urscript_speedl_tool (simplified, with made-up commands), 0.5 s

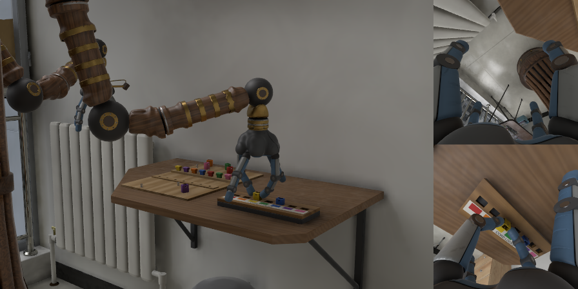R 116 382 1447, 0 100 0, 79 0 -62, 19, tips 0 -19 179, 138 0 164, 0 20 179, -137 0 164. L -455 257 1986, 0 100 0, 88 0 -48, 195, tips 0 110 179, 110 0 179, 0 -110 179, -110 0 179. Camera 432, 0 17 99, 100 0 0

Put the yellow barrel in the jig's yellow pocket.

right: speedl(in_tool([0.001, 0.000, 0.007, 0.00, 0.00, 0.00]), a=5)
right: rq_move(231)
right: set_thumb([0.000, -0.004, 0.002])
right: set_index([-0.004, 0.000, 0.004])
right: set_middle([0.000, 0.006, 0.003])
right: set_ring([0.000, 0.000, 0.000])
left: speedl(in_tool([0.000, 0.000, 0.000, 0.00, 0.00, 0.00]), a=5)
left: rq_move(0)
left: set_thumb([0.000, 0.000, 0.000])
left: set_index([0.000, 0.000, 0.000])
left: set_middle([0.000, 0.000, 0.000])
left: set_ring([0.000, 0.000, 0.000])
